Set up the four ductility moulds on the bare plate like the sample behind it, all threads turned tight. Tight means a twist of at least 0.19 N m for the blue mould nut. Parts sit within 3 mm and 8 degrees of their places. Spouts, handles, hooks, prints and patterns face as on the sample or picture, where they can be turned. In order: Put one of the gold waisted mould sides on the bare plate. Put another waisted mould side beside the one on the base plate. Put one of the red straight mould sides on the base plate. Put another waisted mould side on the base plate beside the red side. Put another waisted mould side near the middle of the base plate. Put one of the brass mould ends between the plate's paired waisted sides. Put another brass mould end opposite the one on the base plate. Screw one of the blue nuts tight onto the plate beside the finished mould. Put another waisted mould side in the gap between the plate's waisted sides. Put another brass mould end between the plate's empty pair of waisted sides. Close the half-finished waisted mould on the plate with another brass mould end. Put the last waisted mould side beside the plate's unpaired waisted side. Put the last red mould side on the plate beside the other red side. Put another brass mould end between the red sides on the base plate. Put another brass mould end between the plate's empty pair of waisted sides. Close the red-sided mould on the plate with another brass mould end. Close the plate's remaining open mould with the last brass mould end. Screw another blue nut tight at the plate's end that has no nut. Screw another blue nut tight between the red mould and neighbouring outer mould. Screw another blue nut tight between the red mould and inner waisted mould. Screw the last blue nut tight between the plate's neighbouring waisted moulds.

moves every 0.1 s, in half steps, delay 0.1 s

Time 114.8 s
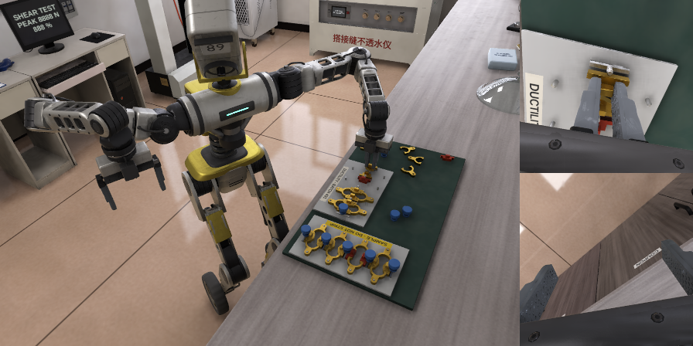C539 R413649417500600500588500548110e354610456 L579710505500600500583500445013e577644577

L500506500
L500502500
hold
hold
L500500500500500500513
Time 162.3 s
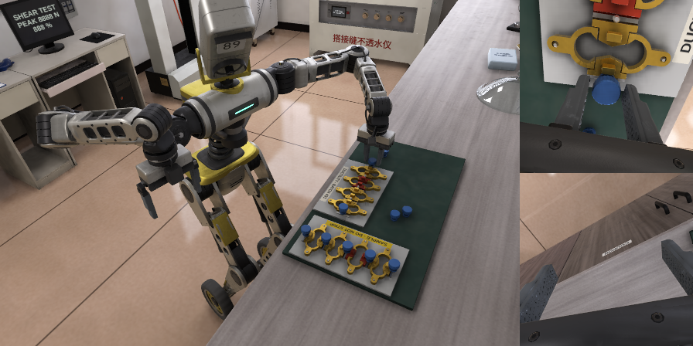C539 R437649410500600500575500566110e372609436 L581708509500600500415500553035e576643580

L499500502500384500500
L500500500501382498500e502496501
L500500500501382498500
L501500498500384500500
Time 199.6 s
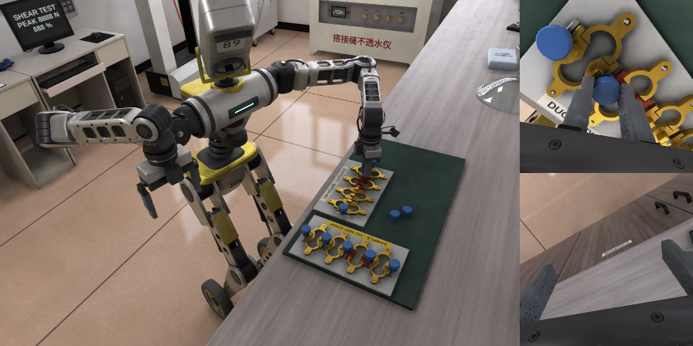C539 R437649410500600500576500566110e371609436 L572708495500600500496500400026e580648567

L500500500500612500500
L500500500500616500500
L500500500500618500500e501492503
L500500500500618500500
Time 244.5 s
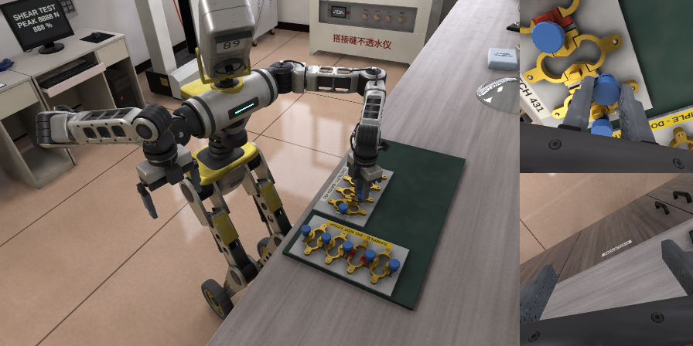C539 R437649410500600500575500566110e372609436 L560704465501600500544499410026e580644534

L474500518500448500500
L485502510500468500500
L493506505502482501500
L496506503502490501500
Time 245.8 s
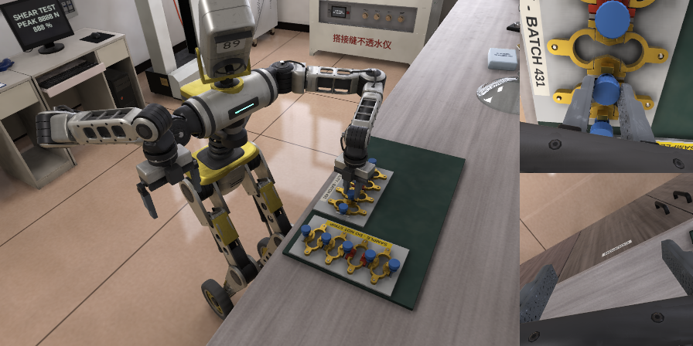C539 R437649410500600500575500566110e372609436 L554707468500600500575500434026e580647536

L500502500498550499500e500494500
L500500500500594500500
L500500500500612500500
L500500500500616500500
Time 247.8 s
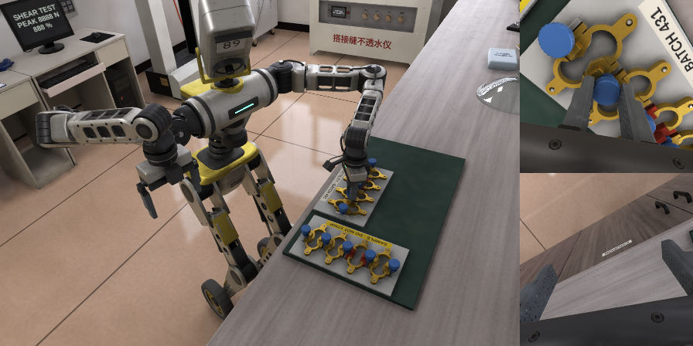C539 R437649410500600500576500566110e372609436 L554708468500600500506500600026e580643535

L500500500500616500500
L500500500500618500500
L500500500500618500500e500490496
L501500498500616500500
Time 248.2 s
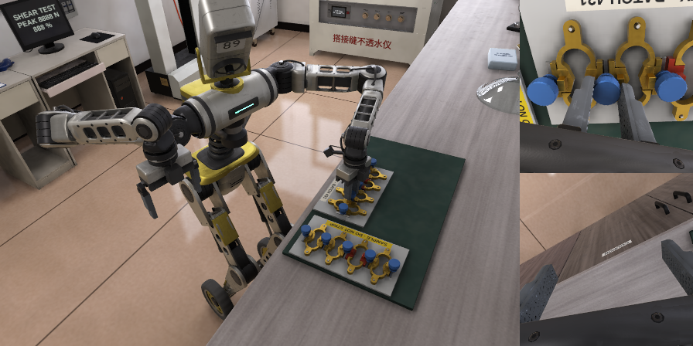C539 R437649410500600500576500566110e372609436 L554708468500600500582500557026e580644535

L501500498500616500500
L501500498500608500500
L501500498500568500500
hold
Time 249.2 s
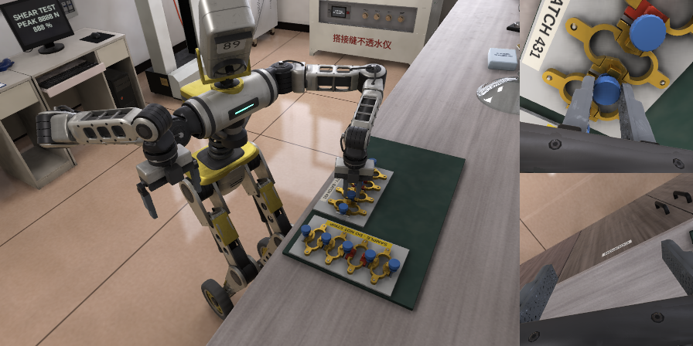C539 R437649410500600500575500566110e372609436 L555708468500600500597500476036e580643535

L500500500500430500500
L500500500500400500500
L500500500500386500500e500498500
L500500500500384500500
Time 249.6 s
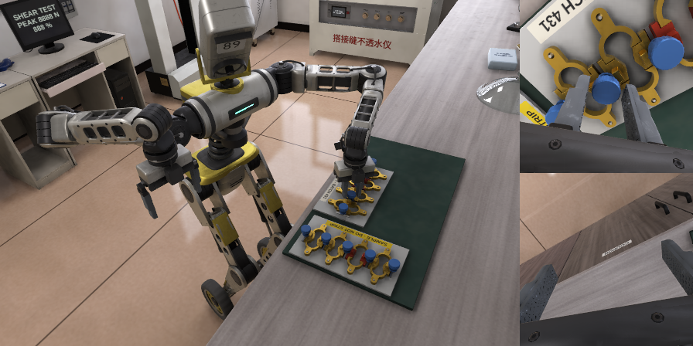C539 R437649410500600500575500566110e372609436 L554708468500600500597500526035e580643535

L500500500500384500500
L500500500500382500500
L500500500501382498500
L499500502501384498500e502494501
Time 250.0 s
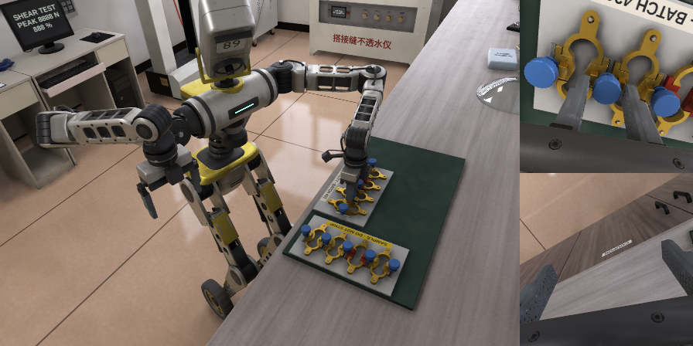C539 R437649410500600500575500566110e372609436 L554708468500600500540500592035e580644535

L500500500500384500500
L500500500500384500500
L500500500500384500500
L500500500498384499500
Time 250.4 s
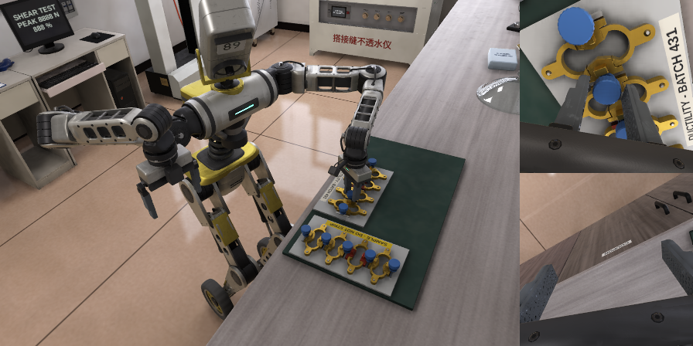C539 R437649410500600500575500566110e372609436 L554708468500600500454500589035e580643535

L500500500498382499500
L500500500500382500500
L500500500500384500500e500498500
L500500500500384500500
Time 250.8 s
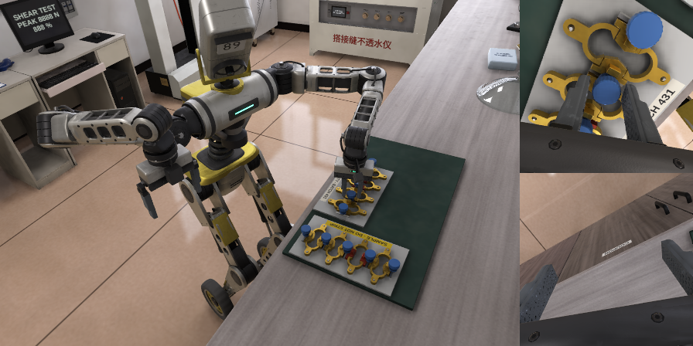C539 R437649410500600500575500566110e372609436 L554708468500600500402500520035e580645535

L500500500500384500500
L500502500500384500500
L500500500500382500500
L500500500500382500500e500500500
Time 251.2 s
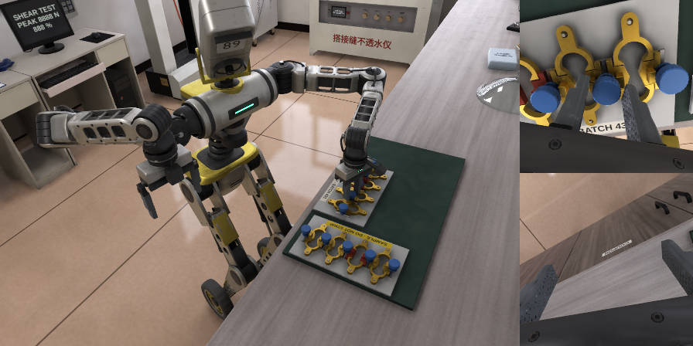C539 R437649410500600500576500566110e372609436 L554708468500600500423500436035e580645535

L500500500500384500500
L500500500500392500500
L500500500500432500500
hold
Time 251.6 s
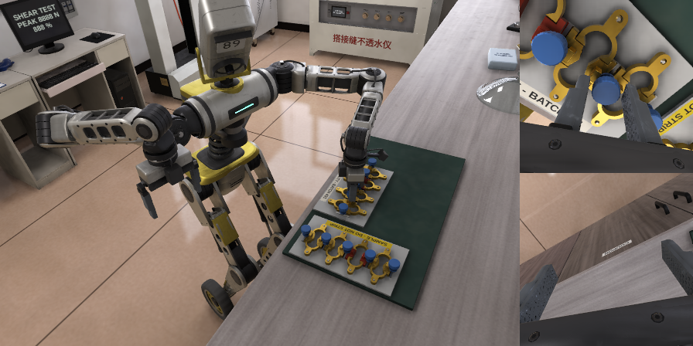C539 R437649410500600500576500566110e372609436 L554708468500600500499500400035e580646536

hold
hold
L500500500500500500465
hold
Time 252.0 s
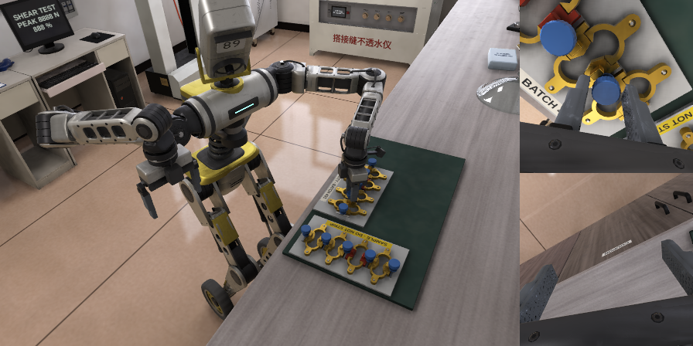C539 R437649410500600500575500566110e371609436 L554708468500600500509500400035e580646536

hold
hold
L500500500500526500500
L500500500500574500500
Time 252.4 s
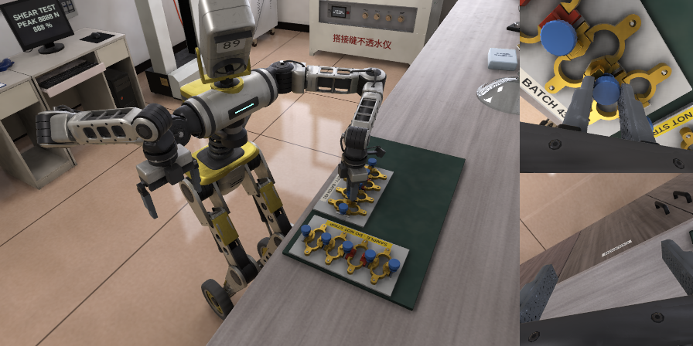C539 R437649410500600500575500566110e372609436 L554708468500600500507500400026e580646536

L500500500500606500500e499494497
L500500500500616500500
L500500500500618500500
L500500500500616500500
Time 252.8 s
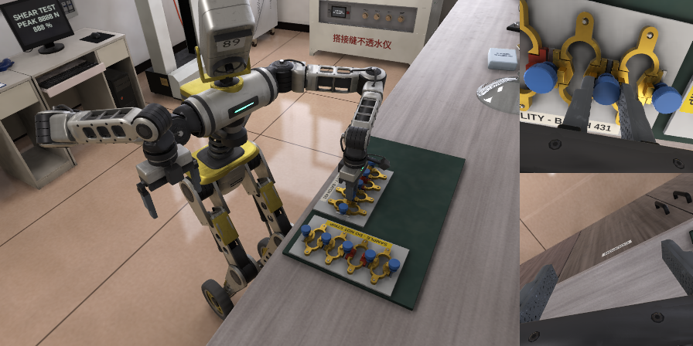C539 R437649410500600500575500566110e371609436 L554708468500600500434500425026e580645536

L500500500500616500500
L500500500500616500500e501490498
L500500500500616500500
L500500500500618500500
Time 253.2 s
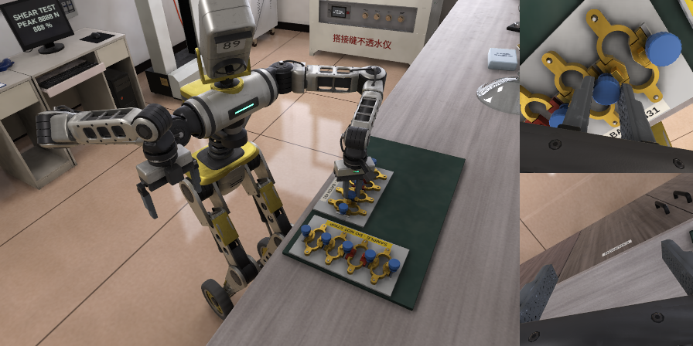C539 R437649410500600500575500566110e372609436 L554708468500600500400500504026e580644535

L500500500500618500500
L500500500500616500500
L500500500500616500500
L500500500500616500500e500492500
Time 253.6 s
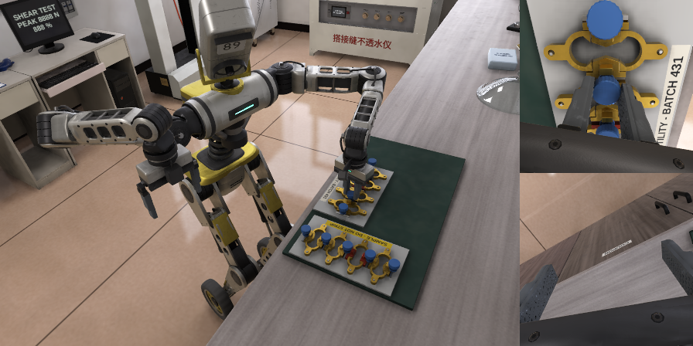C539 R437649410500600500575500566110e372609436 L554708468500600500441500581026e580644535

L500500500500616500500
L500500500500618500500
L500500500500618500500
L500500500500616500500
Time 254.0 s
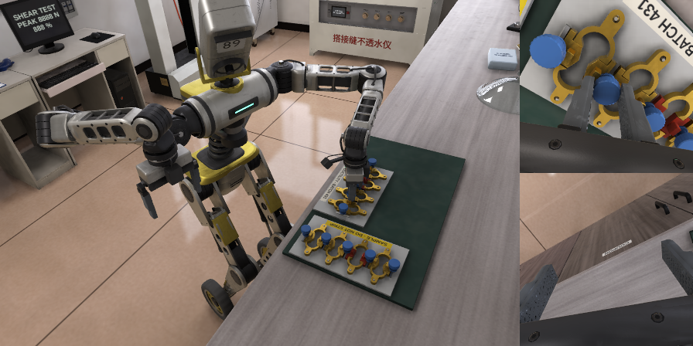C539 R437649410500600500576500566110e371609436 L554708468500600500526500597026e580643535

L500500500500616500500
L500500500500616500500e500490496
L500500500500618500500
L500500500500618500500
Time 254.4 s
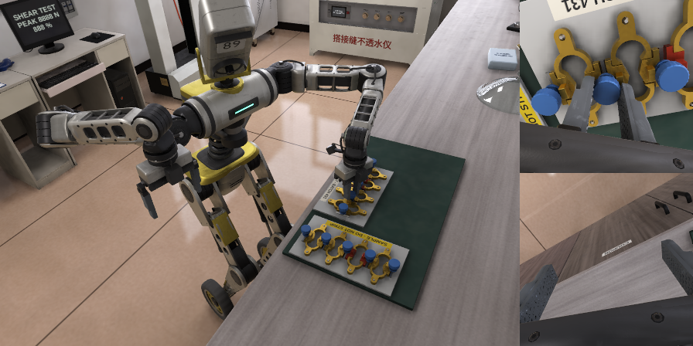C539 R437649410500600500575500566110e372609436 L554708468500600500591500541026e580643535

L500500500500590500500
L500500500500542500500
hold
hold
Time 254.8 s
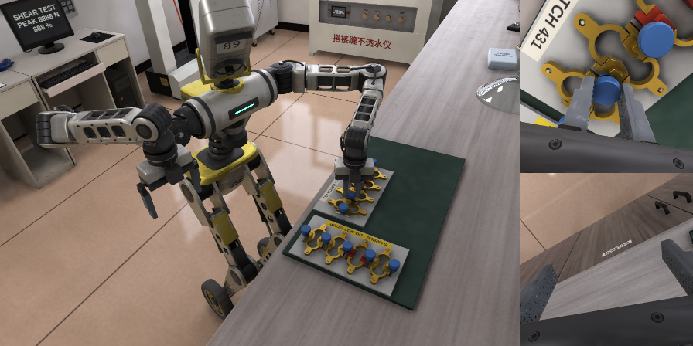C539 R437649410500600500575500566110e372609436 L554708468500600500599500489026e580643535

L500500500500484500510
L500500500500464500509
L500500500500430500500
L500500500500400500500
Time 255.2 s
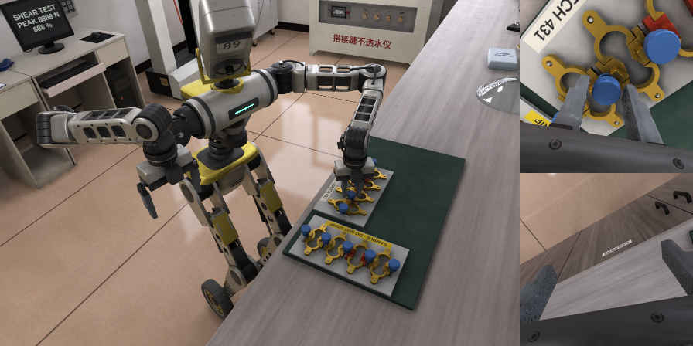C539 R437649410500600500575500566110e372609436 L554708468500600500600500509035e580643535

L500500500500386500500
L501500498500382500500e499498497
L500500500500384500500
L500500500500384500500
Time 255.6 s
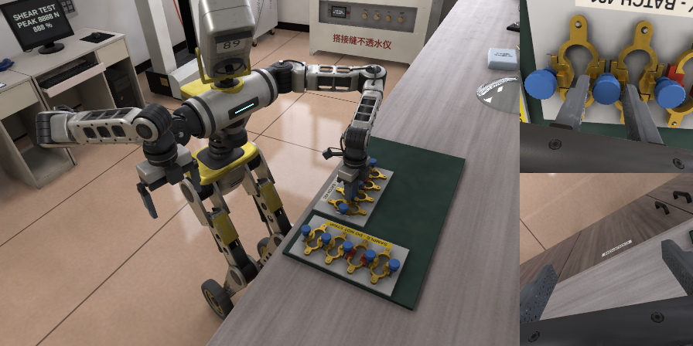C539 R437649410500600500575500566110e372609436 L554708468500600500557500582035e580643535

L500500500500382500500
L500500500500382500500e500500500
L500500500500384500500
L500500500500384500500
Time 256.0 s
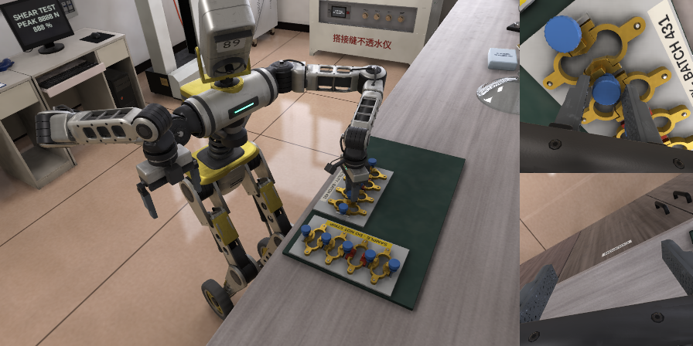C539 R437649410500600500575500566110e371609436 L554708468500600500472500596035e580644535

L500500500500384500500
L500500500500384500500e500500500
L500500500500384500500
L500500500500382500500
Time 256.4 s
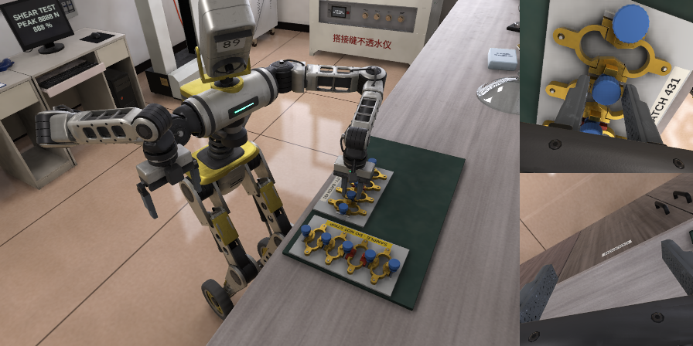C539 R437649410500600500575500566110e371609436 L554708468500600500408500539035e580644535

L500500500500382500500
L500500500501384498500e500500500
L500500500501384498500
L500500500500384500500
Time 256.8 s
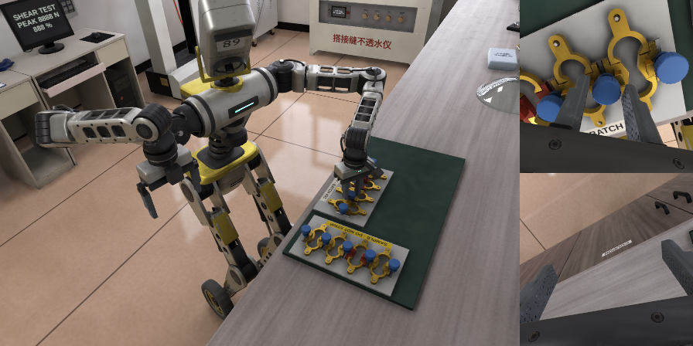C539 R437649410500600500575500566110e371609436 L554708468500600500412500452035e580645535

L500500500498384499500e501502503
L500500500500392500500
L500500500500432500500
L500500500500476500500
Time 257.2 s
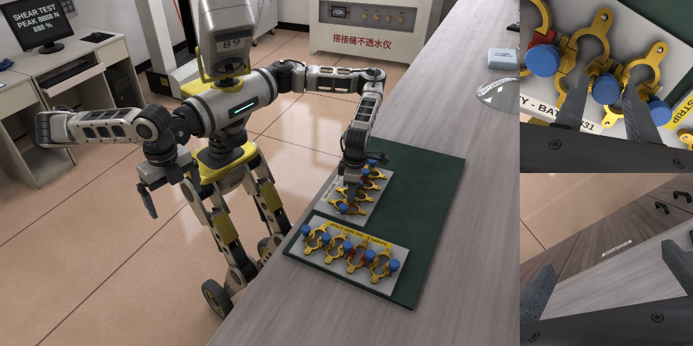C539 R437649410500600500575500566110e371609436 L554708468500600500474500403035e580646536

hold
hold
L500500500500500500465
hold
hold
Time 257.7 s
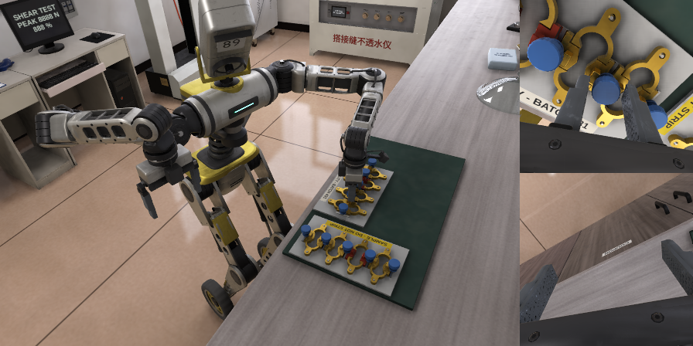C539 R437649410500600500575500566110e371609436 L554708468500600500479500402027e580646536

hold
L500500500500528500500
L500500500500576500500
L500500500500606500500e501490498
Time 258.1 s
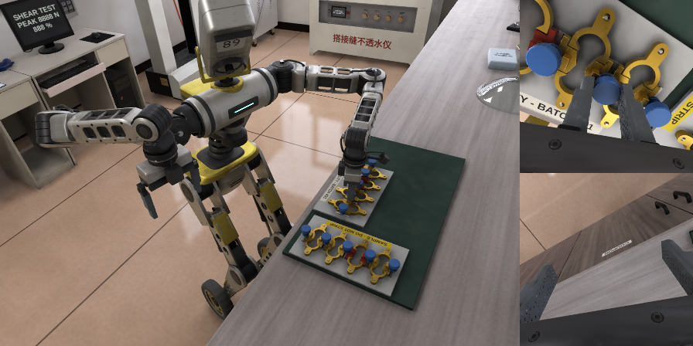C539 R437649410500600500575500566110e371609436 L554708468500600500463500407026e580646536

L500500500500614500500
L500500500500616500500
L500500500500616500500
L500500500500616500500
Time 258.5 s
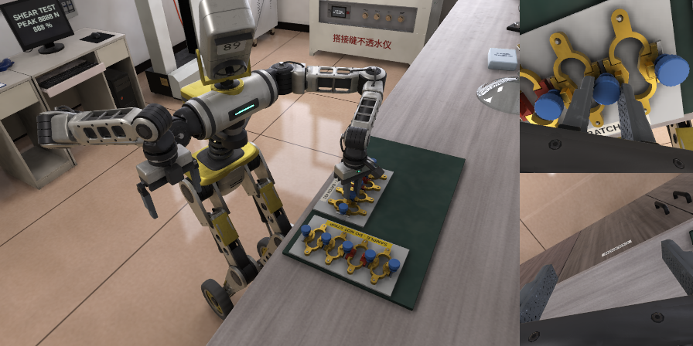C539 R437649410500600500575500566110e372609436 L554708468500600500405500469026e580645535

L500500500500618500500
L500500500500618500500e500492500
L500500500500616500500
L500500500500616500500
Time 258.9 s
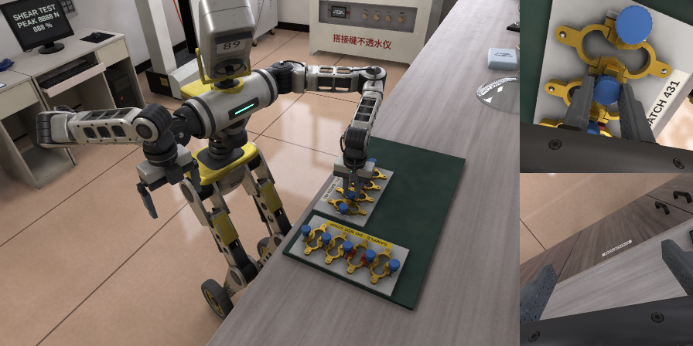C539 R437649410500600500576500566110e372609436 L554708468500600500416500555026e580644535

L500500500500616500500
L500500500500618500500
L500500500500618500500
L500500500500616500500e499494497
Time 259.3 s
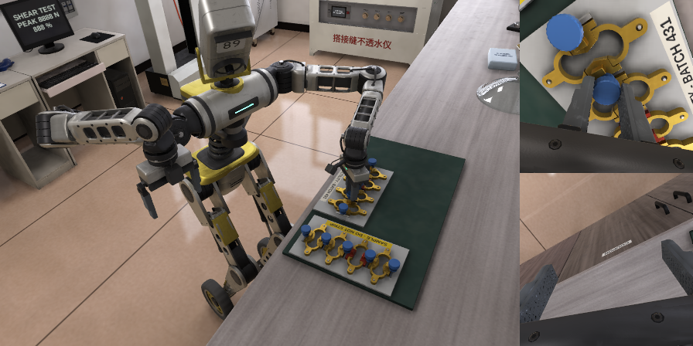C539 R437649410500600500575500566110e372609436 L554708468500600500490500600026e580644535

L500500500500616500500
L500500500500616500500
L500500500500616500500
L500500500500618500500
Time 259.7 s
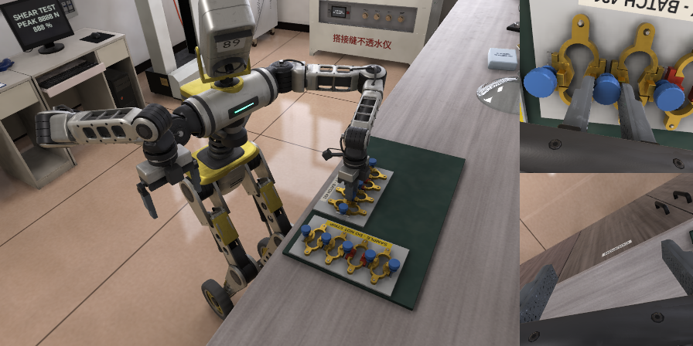C539 R437649410500600500575500566110e371609436 L554708468500600500571500570026e580643535

L500500500500618500500e501492498
L500500500500590500500
L500500500500542500500
hold
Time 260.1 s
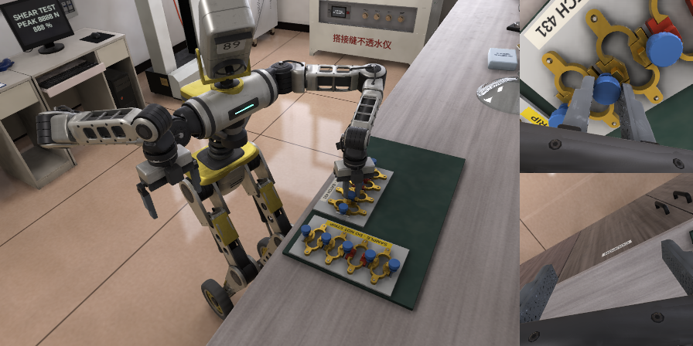C539 R437649410500600500575500566110e372609436 L554708468500600500600500504026e580643535

hold
L500500500500484500510
L500500500500464500509
L500500500500430500500
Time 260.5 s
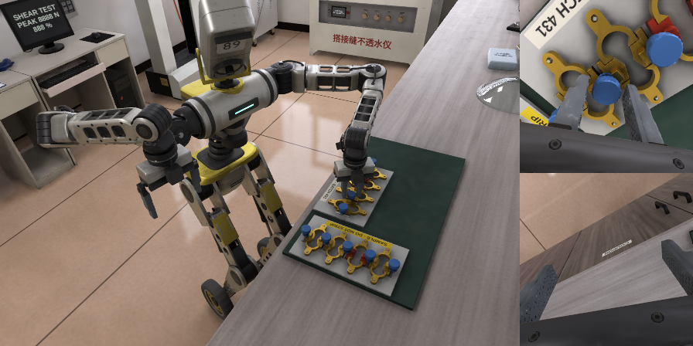C539 R437649410500600500575500566110e372609436 L554708468500600500599500512035e580643535

L500500500500398500500
L500500500500386500500
L500500500500384500500
L500500500500384500500e500498500
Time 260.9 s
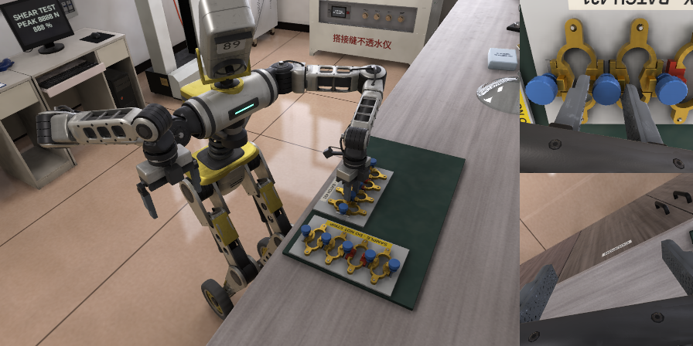C539 R437649410500600500575500566110e372609436 L554708468500600500564500577035e580644535

L502500501500384500500
L500500500500384500500
L500500500500382500500
L500500500500382500500e499498497
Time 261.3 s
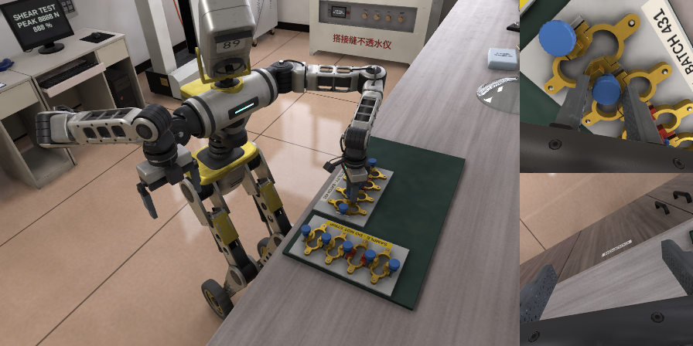C539 R437649410500600500576500566110e371609436 L554708468500600500481500598035e580644535

L500500500500384500500
L500500500500384500500
L500500500500384500500
L500500500500384500500
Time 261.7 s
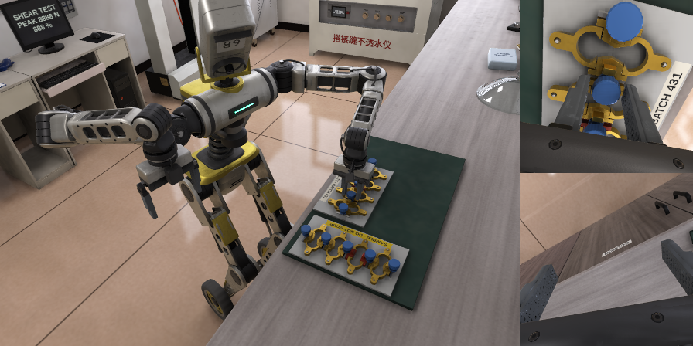C539 R437649410500600500575500566110e371609436 L554708468500600500411500546035e580644535

L500500500500382500500e500500500
L500500500500382500500
L500500500500384500500
L500500500501384498500
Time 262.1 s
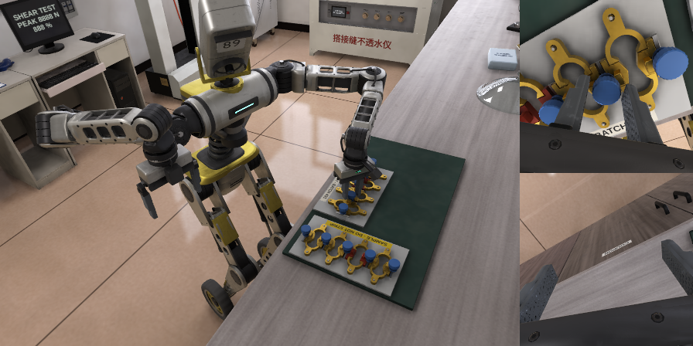C539 R437649410500600500575500566110e371609436 L554708468499600500409499460035e580645535

L500500500501384498500
L500500500500384500500e500500500
L500500500500390500500
L500500500500432500500
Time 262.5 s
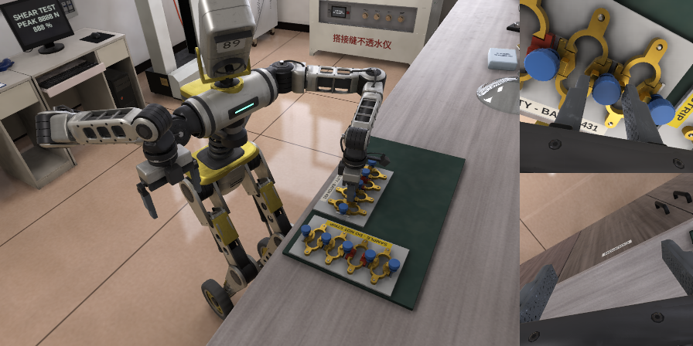C539 R437649410500600500576500566110e371609436 L554708468500600500473500404035e580646535

L500500500500478500500
hold
hold
L500500500500500500465
hold
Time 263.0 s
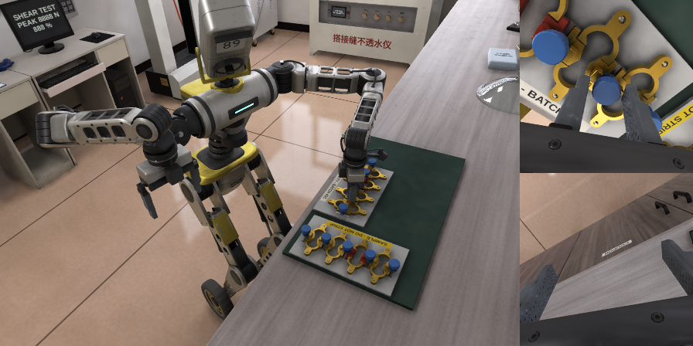C539 R437649410500600500575500566110e372609436 L554708468500600500493500400035e580646536

L500500500
hold
L500500500500526500500
L500500500500570500500
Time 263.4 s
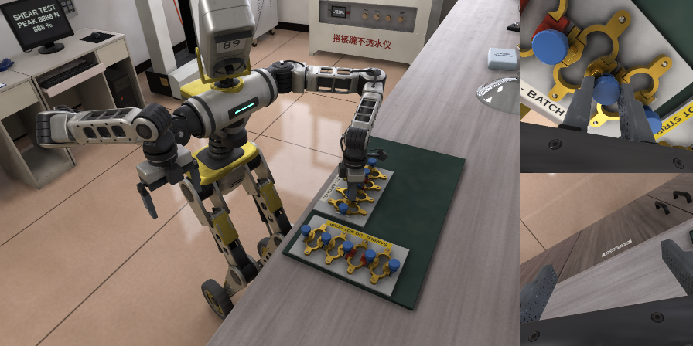C539 R437649410500600500575500566110e372609436 L554708468500600500490500400026e580646536

L500500500500598500500
L500500500500606500500e499494497
L500500500500608500500
L500500500500608500500
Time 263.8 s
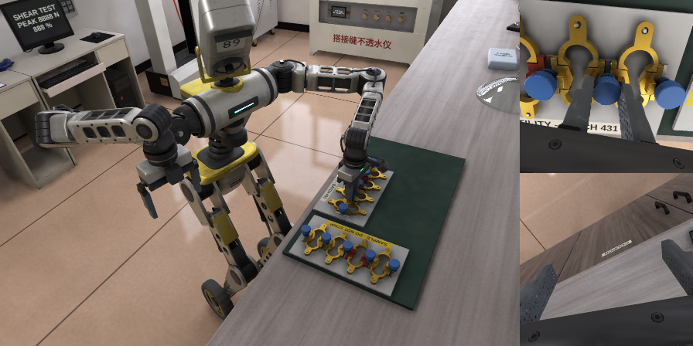C539 R437649410500600500575500566110e371609436 L554708468500600500426500433026e580646535

L500500500500608500500
L500500500500608500500
L500500500500608500500
L500500500500608500500e502488501
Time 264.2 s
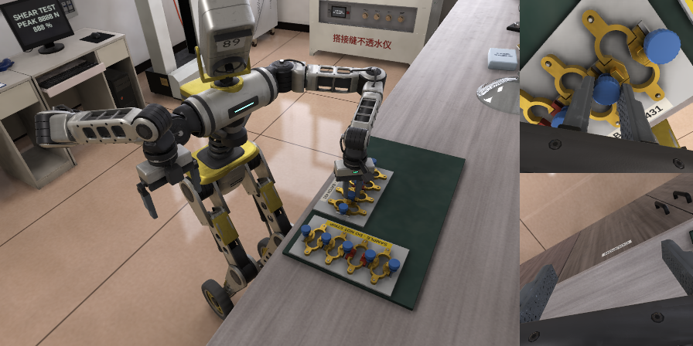C539 R437649410500600500575500566110e371609436 L554708468500600500400500509026e580645535

L500500500500608500500
L500500500500608500500
L500500500500608500500
L500500500500608500500
